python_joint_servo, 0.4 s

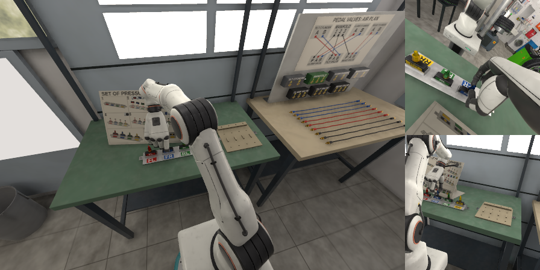R joints -15 38 70 -39 136 149, 556 164 915, 0 0 -100, -100 9 0, 3, tips 24 50 154, 27 83 156, 9 64 89, -14 61 79, -31 60 72. Torso joints 422. Base. Camera 20 133 1492, 68 -21 -70, -30 -95 0
arm.servo_j([-0.269, 0.668, 1.215, -0.675, 2.376, 2.602])
arm.gripper.move(0.003)
arm.move_thumb(0.024, 0.050, 0.154)
arm.move_index(0.027, 0.083, 0.156)
arm.move_middle(0.009, 0.064, 0.089)
arm.move_ring(-0.014, 0.061, 0.079)
arm.move_little(-0.031, 0.060, 0.072)
torso.move(0.422)
base.move(0.000, 0.000, 0.000)

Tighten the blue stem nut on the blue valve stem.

arm.servo_j([-0.387, 0.649, 1.243, -0.992, 2.420, 2.109])
arm.gripper.move(0.006)
arm.move_thumb(0.024, 0.048, 0.154)
arm.move_index(0.026, 0.086, 0.156)
arm.move_middle(0.009, 0.064, 0.091)
arm.move_ring(-0.015, 0.060, 0.080)
arm.move_little(-0.030, 0.059, 0.074)
